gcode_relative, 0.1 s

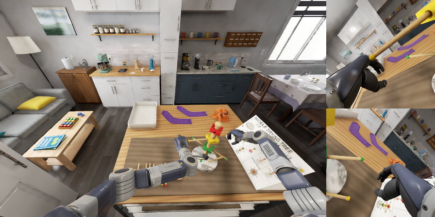R 607 -497 1044, 8 1 -100, 99 11 8, 26, tips 15 27 124, 23 68 126, 6 68 125, -10 41 66, -21 39 59. L 572 -121 1066, 52 7 -85, -84 -9 -53, 26, tips 15 -27 125, 24 -67 125, 6 -67 125, -10 -40 66, -21 -39 59. Base. Head 0 37. Camera 122 -4 1712, 79 0 -61, 0 -100 0

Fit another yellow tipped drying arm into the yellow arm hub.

T1 G91 G1 X3.1 Y0.5 Z-11.0 A0.3 B0.3 C0.1 S25.9
T2 G91 G1 X0.1 Y-0.5 Z-0.7 A0.0 B0.0 C0.0 S25.8
